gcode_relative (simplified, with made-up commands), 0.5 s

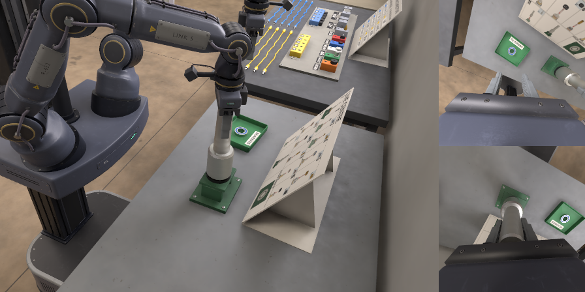R 498 4 233, 0 0 -100, -48 88 0, 40. L 457 292 313, 0 0 -100, 37 -93 0, 43. Base. Camera 715 -659 747, -25 73 -64, 92 38 8

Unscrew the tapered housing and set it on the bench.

T1 G91 G1 X0.5 Y-0.3 Z0.4 A0.1 B0.0 C59.4 S30.3
